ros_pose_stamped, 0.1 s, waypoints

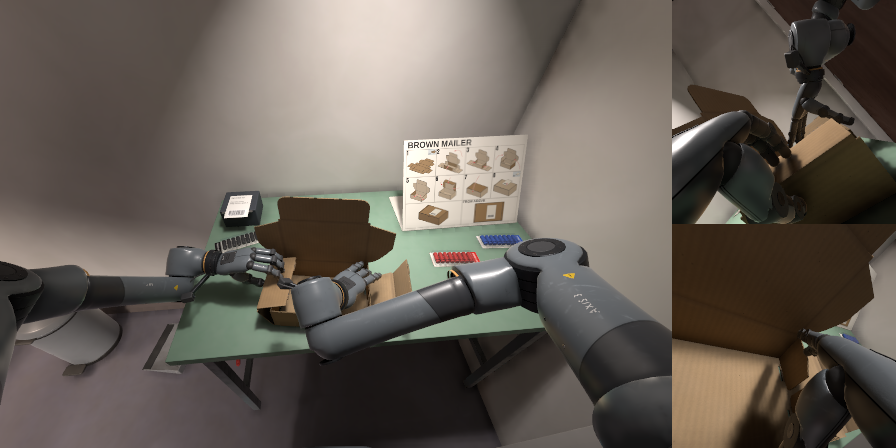R 456 -26 66, 5 -4 -100, 79 -61 7, 96, tips 5 -25 114, 34 145 94, 6 142 111, -22 144 97. L 513 163 79, 0 -74 -67, 0 67 -74, 47, tips 17 -15 124, 26 -78 124, 6 -80 124, -15 -79 121. Base. Head -1 45. Camera 130 0 654, 71 -1 -70, -1 -100 0
right_pose: {position: {x: 0.4555, y: -0.0255, z: 0.0663}, orientation: {x: 0.897, y: 0.440, z: 0.015, w: 0.029}}
right_gripper: {position: 0.0960}
right_thumb: {thumb_x: 0.0047, thumb_y: -0.0251, thumb_z: 0.1144}
right_index: {index_x: 0.0336, index_y: 0.1449, index_z: 0.0942}
right_middle: {middle_x: 0.0056, middle_y: 0.1418, middle_z: 0.1115}
right_ring: {ring_x: -0.0219, ring_y: 0.1442, ring_z: 0.0972}
left_pose: {position: {x: 0.5126, y: 0.1628, z: 0.0789}, orientation: {x: 0.002, y: 0.914, z: -0.406, w: 0.000}}
left_gripper: {position: 0.0474}
left_thumb: {thumb_x: 0.0169, thumb_y: -0.0150, thumb_z: 0.1240}
left_index: {index_x: 0.0264, index_y: -0.0783, index_z: 0.1240}
left_middle: {middle_x: 0.0056, middle_y: -0.0796, middle_z: 0.1245}
left_ring: {ring_x: -0.0154, ring_y: -0.0787, ring_z: 0.1210}
base: {forward: 0.0000, left: 0.0000, turn_left: 0.000}
head: {pan: -0.011, tilt: 0.780}

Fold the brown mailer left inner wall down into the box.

right_pose: {position: {x: 0.4562, y: -0.0262, z: 0.0619}, orientation: {x: 0.898, y: 0.440, z: 0.010, w: 0.021}}
right_thumb: {thumb_x: 0.0054, thumb_y: -0.0228, thumb_z: 0.1155}
right_index: {index_x: 0.0333, index_y: 0.1459, index_z: 0.0927}
right_middle: {middle_x: 0.0056, middle_y: 0.1362, middle_z: 0.1157}
right_ring: {ring_x: -0.0221, ring_y: 0.1438, ring_z: 0.0973}
left_pose: {position: {x: 0.5137, y: 0.1611, z: 0.0710}, orientation: {x: 0.002, y: 0.924, z: -0.382, w: 0.000}}
left_gripper: {position: 0.0469}
left_thumb: {thumb_x: 0.0170, thumb_y: -0.0151, thumb_z: 0.1240}
left_index: {index_x: 0.0265, index_y: -0.0783, index_z: 0.1240}
left_middle: {middle_x: 0.0056, middle_y: -0.0788, middle_z: 0.1246}
left_ring: {ring_x: -0.0158, ring_y: -0.0794, ring_z: 0.1209}
head: {pan: -0.020, tilt: 0.784}
